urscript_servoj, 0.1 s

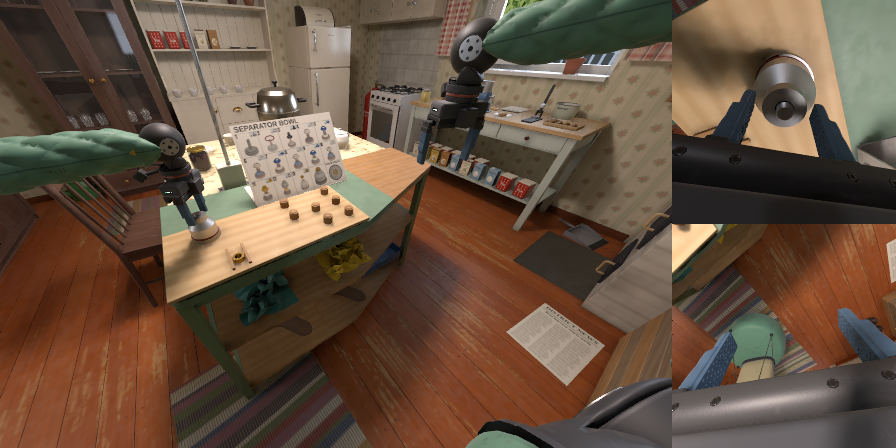R joints -15 126 23 119 123 -78 37, 602 -398 1054, 0 0 -100, 0 -100 0, 110. L joints 104 51 -103 107 -82 86 -50, 754 257 877, 0 0 -100, 97 -25 0, 60. Torso joints 488. Camera 140 -20 1262, 77 -18 -62, -23 -97 0
servoj([-0.2565, 2.1970, 0.4040, 2.0753, 2.1457, -1.3586, 0.6516]) # right
rq_move(0) # right
servoj([1.8150, 0.8926, -1.7946, 1.8629, -1.4393, 1.4924, -0.8705]) # left
rq_move(117) # left
set_torso([0.488])

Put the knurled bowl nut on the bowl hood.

servoj([1.8396, 0.8896, -1.7762, 1.8767, -1.4136, 1.5225, -0.8178]) # left
